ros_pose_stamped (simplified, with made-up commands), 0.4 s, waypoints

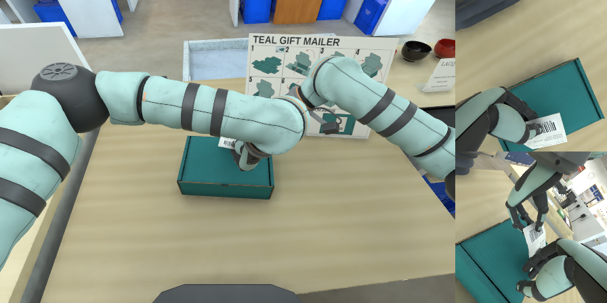R 498 -101 138, 8 0 -100, 2 100 0, 13, tips 13 27 105, 18 52 105, 3 52 106. L 459 -18 154, 81 33 -49, 48 12 87, 0, tips 12 -35 104, 18 -43 105, 3 -47 107. Base. Head 0 45. Camera 147 -2 548, 60 0 -80, 0 -100 0
right_pose: {position: {x: 0.4979, y: -0.1009, z: 0.1378}, orientation: {x: 0.011, y: 0.999, z: 0.000, w: 0.042}}
right_gripper: {position: 0.0132}
right_thumb: {thumb_x: 0.0128, thumb_y: 0.0265, thumb_z: 0.1046}
right_index: {index_x: 0.0180, index_y: 0.0523, index_z: 0.1050}
right_middle: {middle_x: 0.0034, middle_y: 0.0524, middle_z: 0.1055}
left_pose: {position: {x: 0.4588, y: -0.0176, z: 0.1537}, orientation: {x: 0.507, y: 0.697, z: 0.430, w: 0.268}}
left_gripper: {position: 0.0000}
left_thumb: {thumb_x: 0.0122, thumb_y: -0.0354, thumb_z: 0.1035}
left_index: {index_x: 0.0176, index_y: -0.0427, index_z: 0.1050}
left_middle: {middle_x: 0.0029, middle_y: -0.0473, middle_z: 0.1065}
base: {forward: 0.0000, left: 0.0000, turn_left: 0.000}
head: {pan: 0.000, tilt: 0.780}

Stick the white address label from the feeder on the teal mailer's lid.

right_pose: {position: {x: 0.4979, y: -0.1009, z: 0.1378}, orientation: {x: 0.011, y: 0.999, z: -0.001, w: 0.042}}
right_gripper: {position: 0.0130}
right_thumb: {thumb_x: 0.0125, thumb_y: 0.0264, thumb_z: 0.1040}
right_index: {index_x: 0.0180, index_y: 0.0524, index_z: 0.1050}
right_middle: {middle_x: 0.0034, middle_y: 0.0526, middle_z: 0.1056}
left_pose: {position: {x: 0.4554, y: -0.0161, z: 0.1393}, orientation: {x: 0.452, y: 0.754, z: 0.395, w: 0.268}}
left_thumb: {thumb_x: 0.0134, thumb_y: -0.0427, thumb_z: 0.1008}
left_index: {index_x: 0.0169, index_y: -0.0358, index_z: 0.1021}
left_middle: {middle_x: 0.0031, middle_y: -0.0461, middle_z: 0.1061}
